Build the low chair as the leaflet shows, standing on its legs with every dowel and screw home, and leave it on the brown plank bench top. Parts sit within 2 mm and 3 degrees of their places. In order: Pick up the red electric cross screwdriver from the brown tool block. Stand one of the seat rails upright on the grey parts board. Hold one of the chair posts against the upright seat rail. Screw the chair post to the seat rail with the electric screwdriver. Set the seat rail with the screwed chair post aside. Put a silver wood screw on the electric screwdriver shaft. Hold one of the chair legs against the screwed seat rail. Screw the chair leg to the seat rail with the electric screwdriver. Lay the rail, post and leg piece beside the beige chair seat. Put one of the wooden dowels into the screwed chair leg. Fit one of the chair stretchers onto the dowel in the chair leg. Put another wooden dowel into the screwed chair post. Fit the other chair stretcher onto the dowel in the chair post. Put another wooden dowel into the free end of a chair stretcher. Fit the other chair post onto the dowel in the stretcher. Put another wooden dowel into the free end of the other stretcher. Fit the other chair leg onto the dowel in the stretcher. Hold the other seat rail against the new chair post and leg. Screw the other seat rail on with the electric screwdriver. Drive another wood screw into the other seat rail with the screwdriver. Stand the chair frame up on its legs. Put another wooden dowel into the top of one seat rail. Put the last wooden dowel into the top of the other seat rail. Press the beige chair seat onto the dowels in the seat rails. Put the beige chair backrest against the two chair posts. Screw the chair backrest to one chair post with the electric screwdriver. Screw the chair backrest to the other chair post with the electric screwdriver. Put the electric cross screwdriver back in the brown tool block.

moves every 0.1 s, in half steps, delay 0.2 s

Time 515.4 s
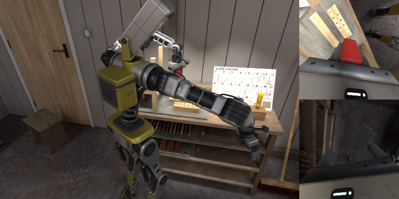C532 R618696427524597504518500402101e567598382 L539646546502600497414500449042e476567574

hold
L500482500
L500460500
L500428500
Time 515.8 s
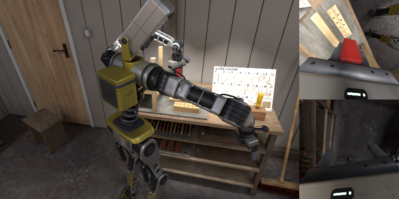C532 R618696427524597504518500402101e567598382 L539644546502600497414500449042e475566574

L500404500
L500390500
L498386499e484456479
L501388498e487456474
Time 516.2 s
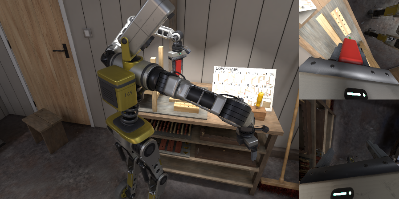C532 R618696427524597504518500402101e567598382 L539625546502600497414500449042e471559573

L501396498
L500422500
L500452500
L500476500
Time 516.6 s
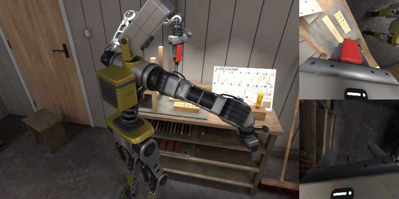C532 R618696427524597504518500402101e567598382 L539603546502600497414500449042e469552568

hold
hold
hold
B500500504
B500500514
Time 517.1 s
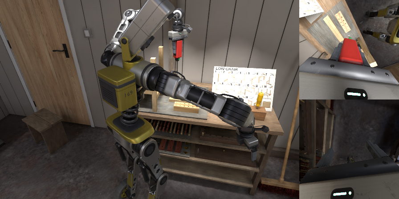C532 R618696427524597504518500402101e567598382 L539600546502600497414500449042e469551567

B500500528
R500500503 B500500542
L497498503 B500500554
R500500503 B500500562
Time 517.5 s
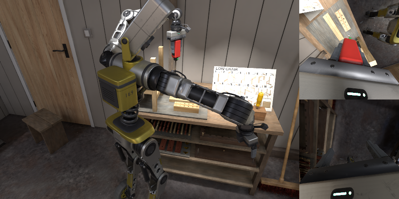C532 R620696436524597506524500403101e574598390 L535601550502600497417500444042e461551567

B500500568
B500500570
B500500569
B500500565
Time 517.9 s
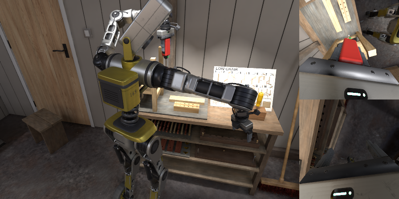C532 R623696467522597510543500409101e588598413 L517601562503600498430500429042e441551564

B500500558
B500500548
B500500535
R500500497 L501498498 B500500521
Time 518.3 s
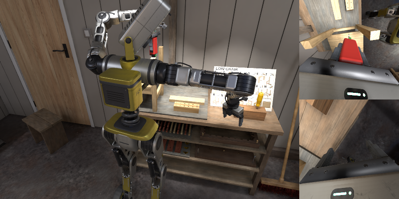C532 R620696497520597514559500419101e595598435 L498601569503600498445500417042e424551557

hold
R501500496 L503498497
hold
hold
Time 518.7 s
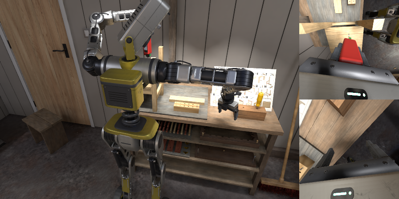C532 R618696504519597515563500423101e596598440 L492601570503600498449500414042e421551555

hold
R494498508498490499500
R486496520497478500500
R477496541497462500500
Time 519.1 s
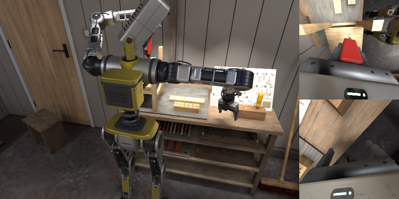C532 R618696504519597515564500423101e596598440 L493601570503600498449500414042e421551555

R468498559496446499500
R461498574496432499500
R457498581497426500500
R453500583500424503500
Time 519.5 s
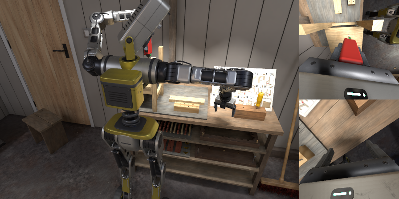C532 R612695514513597518586498449101e598601447 L493601570503600498449500414042e421551555

R453500583502424504490
R457500576503430505500
R460498568503438505483
R464498563506442505500
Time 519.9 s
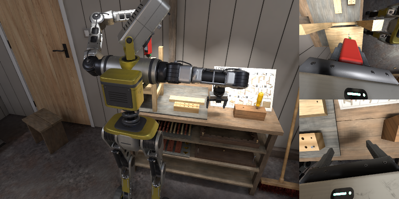C532 R602695533499598522600500504091e599607459 L493601570503600498449500414042e421551555

R462498562508442506500e496512556
R459500567508438509500
R454498576511430512500
R449500575513426513500
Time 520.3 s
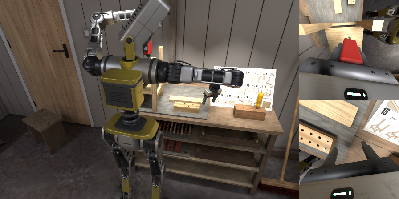C532 R594695547484596523588503548074e598611472 L493601570503600498449500414042e421551555

R448500574514428514500
R450502568516432515500
R453504557516442515500
R464510538511460512500
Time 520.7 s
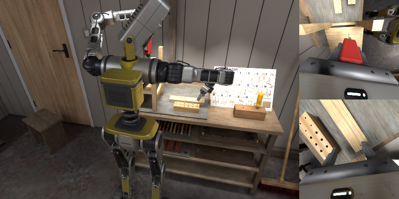C532 R581695565460590516544504590074e591618491 L493601570503600498449500414042e421551555

R478514521508478506500
R491508508503490503500
hold
hold
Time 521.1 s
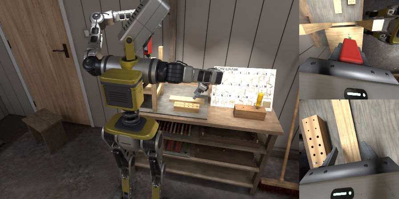C532 R576697571452587512525500597074e585623500 L493601570503600498449500414042e421551555

R502500501
hold
R500500500
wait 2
R498510499
R498520499
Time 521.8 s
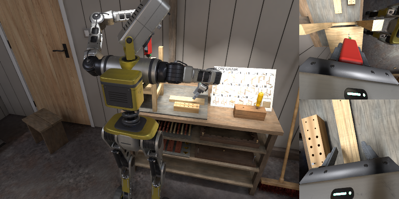C532 R576697571451587512525500597074e584623500 L493601570503600498449500414042e421551555

R497526500
R496530499500502500500
R493530499
R490528502
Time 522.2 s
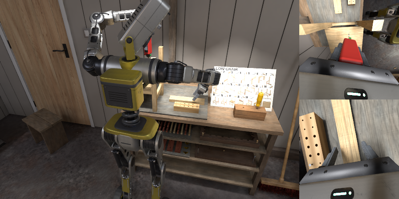C532 R575701571451587512525500597074e582625501 L493601570503600498449500414042e421551555

R487526503
R489520501
R494510501
hold
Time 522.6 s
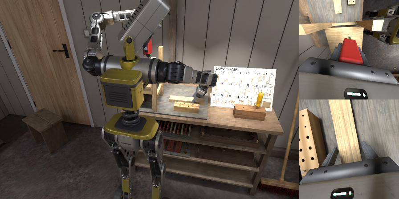C532 R573707571451587512526501597074e579628503 L493601570503600498449500414042e421551555

hold
R500500500500500500460
R500500500500500500460
R500500500500500500460
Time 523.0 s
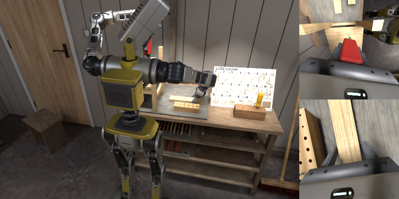C532 R573708572452587512525500597071e579629503 L493601570503600498449500414042e421551555

R500500500501500498490
R500500500501500498490
R500500500500500500490
hold
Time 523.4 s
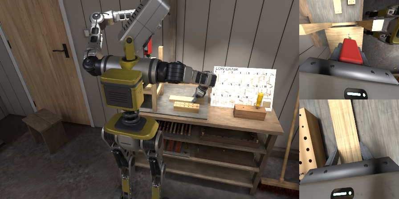C532 R573708572452587513525500597060e579629503 L493601570503600498449500414042e421551555

hold
hold
hold
R500484500 L488500498495496493500
R500466500 L476504498490490487500
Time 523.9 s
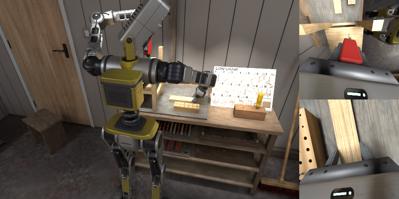C532 R573708572451587512525500597060e579629503 L493601570503600498449500414042e421551555

R494446501501502506500 L454506499482480475500
R486434499499506514500 L439508499475474467500
R474422497497514526500 L430510500471470463500
R461410497495522537500 L430510500470470460500
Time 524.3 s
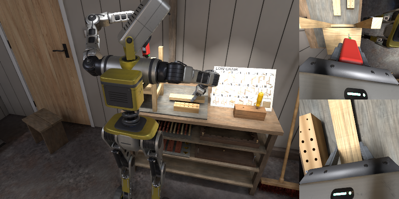C532 R572700572450585513527501596060e584624499 L486602570518598489459498409042e403557557

R457402496495524545500 L431510496470470460500
R454398496493524546500 L430512494469472462500e385572458
R454396496493524546500 L429516492468474461500e393574444
R456398497493526546500 L429518489468474461500
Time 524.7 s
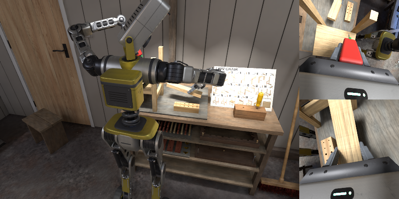C532 R564680571430569520540514591060e590621491 L471605570550583476478485403042e375572551

R457398499492524545500e519482464 L429518483468474461500
R458396502490522544500e515484466 L430520482467476458500
R459398503487522541500e512488469 L431522483466480459500
R460400501484522541500e512484469 L436524484465482461500
